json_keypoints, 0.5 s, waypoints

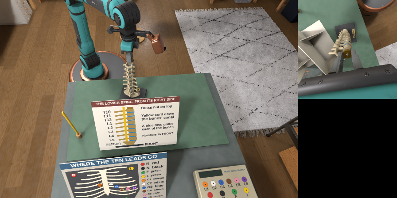R 205 593 360, -1 0 -100, -88 -48 0, 23. Base. Camera 672 1024 989, -45 -29 -84, -60 80 4
{"arm": {"points": [205.3, 592.9, 479.9, 223.7, 603.2, 359.8, 185.6, 582.5, 360.0]}, "base": [0.0, 0.0, 0.000]}

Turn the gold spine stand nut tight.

{"arm": {"points": [204.4, 592.6, 479.6, 212.1, 585.9, 359.6, 197.6, 599.7, 359.5]}, "base": [0.1, 0.1, 0.000]}
